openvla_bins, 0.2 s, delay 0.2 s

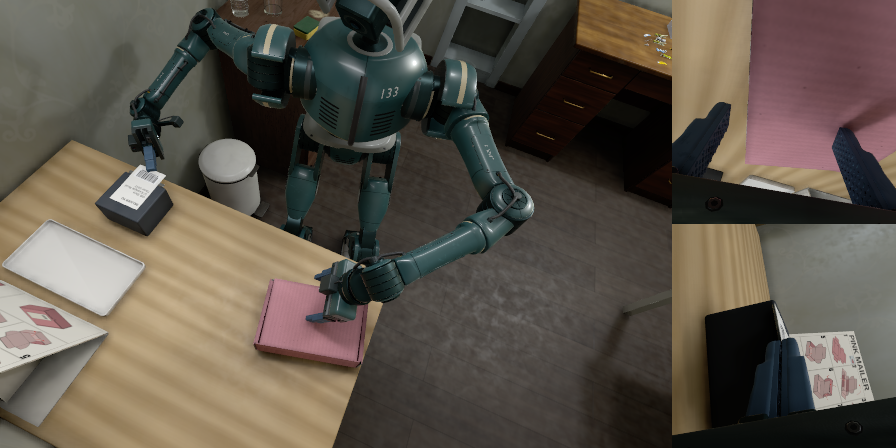R -472 -142 894, 32 84 -45, 11 -50 -86, 0. L -42 160 760, -59 30 75, -17 86 -48, 82. Base. Camera 1632, 12 -49 -86

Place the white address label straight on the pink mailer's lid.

129 125 121 144 135 126 0 127 129 131 129 129 128 199 128 128 128
